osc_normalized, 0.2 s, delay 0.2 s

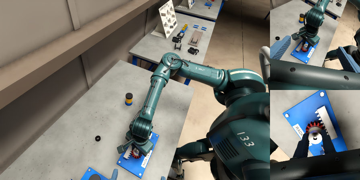R 413 66 78, -1 2 -100, 87 -48 -2, 30. L 397 224 326, 3 -90 -44, -99 -8 9, 110. Base. Camera 419 304 736, 10 -67 -74, -97 -23 7

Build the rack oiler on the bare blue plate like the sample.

[0.000, 0.001, 0.000, -0.013, 0.006, -0.247, 0.51, 0.000, 0.000, 0.000, 0.000, 0.000, 0.000, -1.00, 0.000, 0.000, 0.000]
